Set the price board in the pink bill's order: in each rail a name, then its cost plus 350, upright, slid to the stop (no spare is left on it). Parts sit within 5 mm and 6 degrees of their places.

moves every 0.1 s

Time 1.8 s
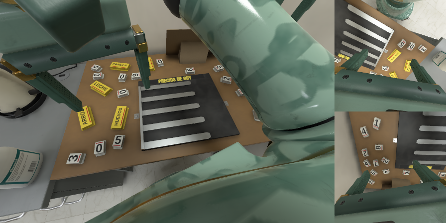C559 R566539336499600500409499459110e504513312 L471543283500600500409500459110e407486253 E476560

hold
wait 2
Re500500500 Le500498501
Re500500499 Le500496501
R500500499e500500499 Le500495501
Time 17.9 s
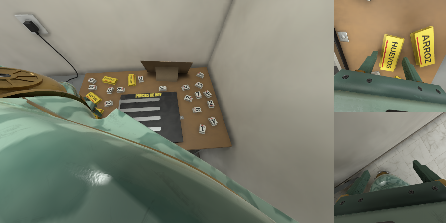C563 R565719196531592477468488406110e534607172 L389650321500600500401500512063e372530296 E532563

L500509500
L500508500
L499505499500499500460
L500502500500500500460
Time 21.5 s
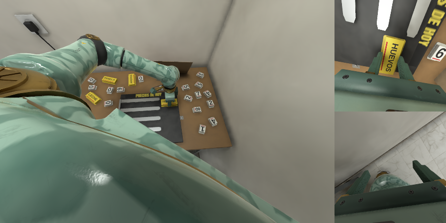C563 R565718196531592477468488406110e534607172 L497650343500600500493500600039e433564341 E532563

L496505500
L491502499
L483500499
L470500498
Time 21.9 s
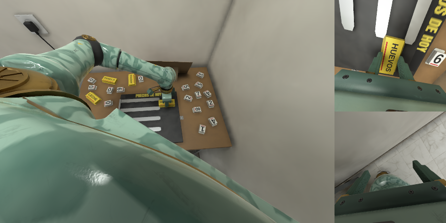C563 R565718196531592477468488406110e534607172 L492650343500600500493500600039e429565340 E532563

L458500497
L450501496
L449501496
L459500497
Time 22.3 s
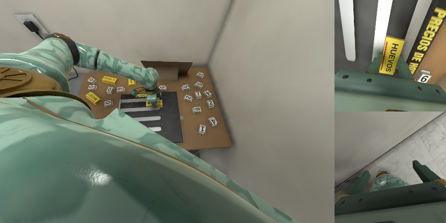C563 R565718196531592477468488406110e534607172 L475650342500600500493500600039e412561336 E532563

L471500498500500501524
L485500499
hold
hold
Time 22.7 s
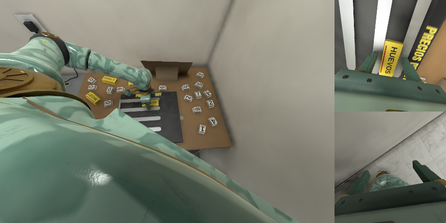C563 R565718196531592477468488406110e534607172 L467650341500600500493500600063e406559333 E532563

L500498500
L500490500
L503483500
L516488500500499499500
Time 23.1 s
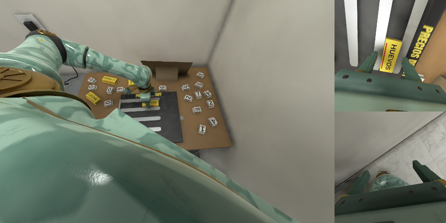C563 R565718196531592477468488406110e534607172 L467647341500600500493500600063e405557333 E532563

L532498500500499498500
L548502501500498497500e536509515
L558500501500498497500
L564499501500498496500
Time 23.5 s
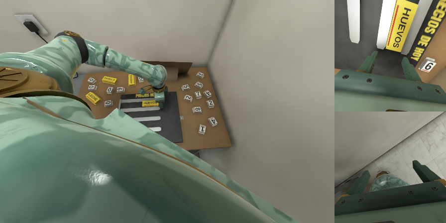C563 R565719196531592477468488406110e534607172 L489647342504600500490500599063e419561338 E532563

L567499500501497496500
L569499500501497495500
L569499500501498495500
L569499501501498495500
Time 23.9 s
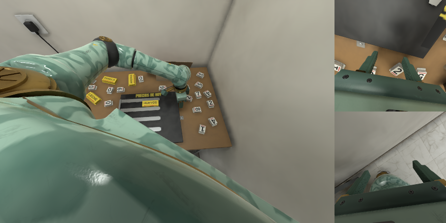C563 R565719196531592477468488406110e534607172 L517647342510600501487500599063e442566341 E532563

L569499501501497495500
L570499500501497495500
L568499500502497495500
L563499501502498496500
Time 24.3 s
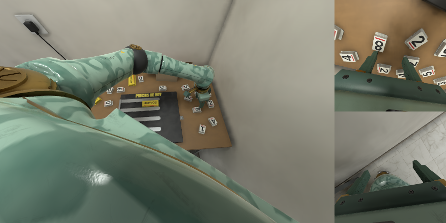C563 R565719196531592477468488406110e534607172 L546647342515599502482500598063e467570336 E532563

L556500501501498496500
L544504501501498496500
L531508501
L516506501
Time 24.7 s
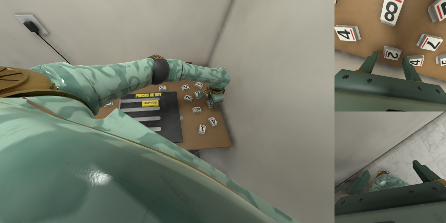C563 R565719196531592477468488406110e534607172 L562648343518598503480501598063e486571325 E532563

L505503500
L500501501501500499500
hold
L499501501
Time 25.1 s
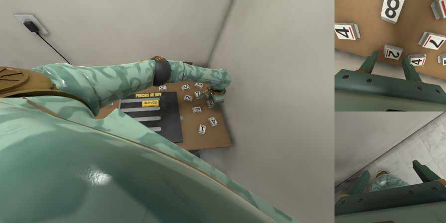C563 R565719196531592477468488406110e534607172 L564649343519598503480500598063e487572324 E532563

L498508503
L498514505
L499512504
L499507502501500500460
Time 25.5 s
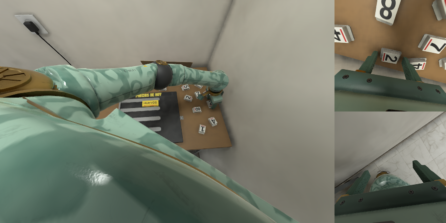C563 R565719196531592477468488406110e534607172 L563653344519598503481500598063e489574322 E532563

L500502500501500500460
L500500499500500500460
L500500500500500500461
L500498500
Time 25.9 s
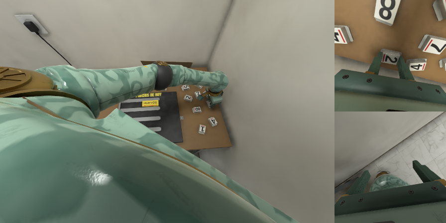C563 R565719196531592477468488406110e534607172 L563654344519598504481500598039e489574321 E532563

L500487500
L497476500e488487517
L483474500e473486527
L465479500499502500500e457489532
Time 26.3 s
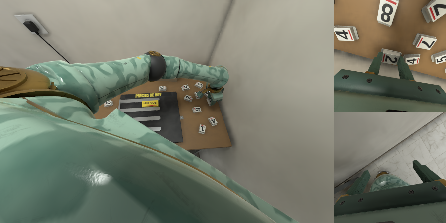C563 R564719196531592477468488406110e534607172 L561646344519598505480499598039e483570328 E532563

L448488500499503500500e443493531
L436497500499503500500e436495526
L429501499499503501500
L425501499499504501500
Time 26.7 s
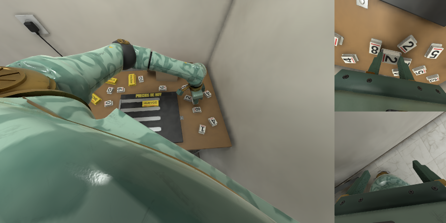C563 R565719196531592477468488406110e534607172 L532643344520598504485499599039e457568339 E532563

L423501499499504501500
L424501499499504501500
L429501499499504501500
L437502499499503501500
